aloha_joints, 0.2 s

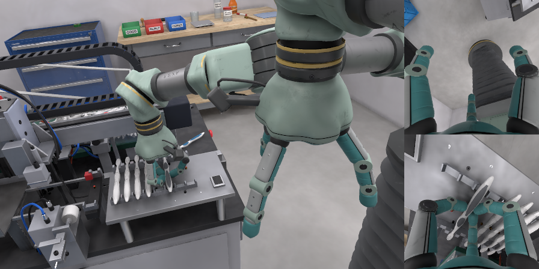R joints 100 -11 120 58 37 90 114, 610 -325 914, -8 0 -100, 100 0 -8, 10, tips 0 -17 132, 8 7 129, -7 8 129. L joints 111 11 -85 91 -111 121 -50, 453 -10 1120, 0 0 -100, 0 -100 0, 142, tips 0 82 147, 71 -41 147, -71 -41 147. Torso joints 354. Camera 600 223 1369, -14 -84 -53, -97 22 -9
[1.933, 0.192, -1.491, 1.580, -1.940, 2.118, -0.871, 1.00, 0.000, 0.082, 0.147, 0.071, -0.041, 0.147, -0.071, -0.041, 0.147, 1.743, -0.196, 2.095, 1.013, 0.638, 1.568, 1.992, 0.07, 0.000, -0.017, 0.132, 0.008, 0.007, 0.129, -0.007, 0.008, 0.129, 0.354]

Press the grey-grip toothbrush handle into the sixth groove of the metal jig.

[1.934, 0.192, -1.490, 1.580, -1.940, 2.118, -0.871, 1.00, 0.000, 0.082, 0.147, 0.071, -0.041, 0.147, -0.071, -0.041, 0.147, 1.743, -0.196, 2.096, 1.017, 0.640, 1.565, 1.990, 0.00, 0.000, -0.012, 0.129, 0.006, 0.003, 0.127, -0.005, 0.003, 0.127, 0.354]
